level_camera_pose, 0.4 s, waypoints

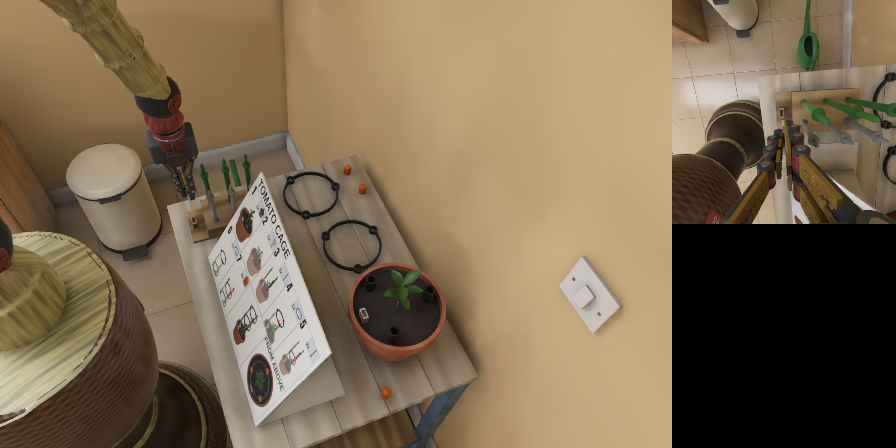R -297 979 774, 1 100 1, 95 -1 33, 1. Base. Camera 1838, 3 82 57, 100 -4 0
R426745443501600501595499533001 B500500500

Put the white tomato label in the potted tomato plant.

R441712432500600501594500533000
